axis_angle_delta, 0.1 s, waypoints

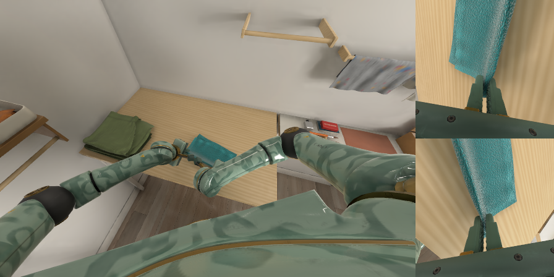R 334 -139 860, 42 -40 -81, 57 -58 59, 6. L 474 -2 856, 42 -40 -81, -57 58 -58, 8. Base. Head -14 54. Camera 108 -18 1459, 56 -14 -81, -25 -97 0

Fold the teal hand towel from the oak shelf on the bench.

right position: -1.4 1.4 -1.8; rotation: -0.77 -0.63 0.10 2.0; gripper: 0.6
left position: -1.4 1.4 -1.9; rotation: -0.86 -0.49 0.13 1.8; gripper: 0.5
base: 0.0 0.0 0.0
head: 0.5 -0.7
